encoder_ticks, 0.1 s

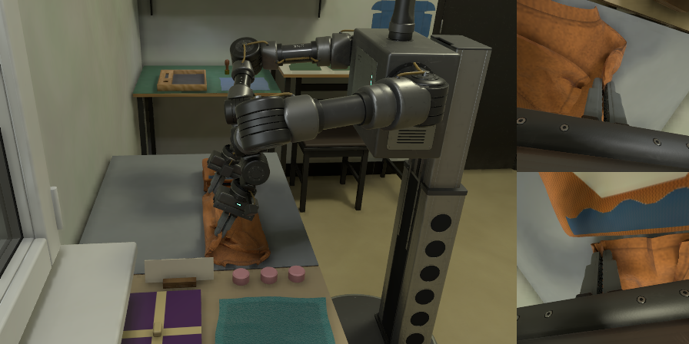R joints 87 11 -120 100 -57 -34 82, 552 -97 39, 44 3 -90, -89 -6 -45, 3. L joints 89 22 -120 112 -62 -36 91, 522 179 57, 42 3 -91, 91 5 42, 5. Torso joints 730. Base. Camera 496 1294 770, -6 -90 -43, -100 5 3
3035,2178,687,3183,1398,1658,2982,3,3066,2298,680,3321,1342,1634,3079,5,730,0,0,2048

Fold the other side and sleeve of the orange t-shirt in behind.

3017,2176,671,3219,1399,1569,3015,5,3044,2281,659,3357,1320,1546,3141,7,730,0,0,2048
